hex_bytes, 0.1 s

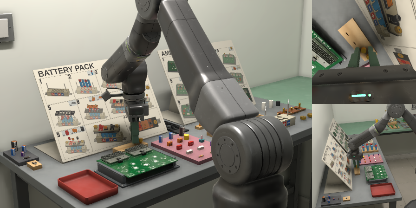R -76 503 1400, 0 100 0, -18 0 98, 20. Base. Camera 529, 0 27 96, 100 1 0

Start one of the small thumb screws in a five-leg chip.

80180280D800800800D0F800800800
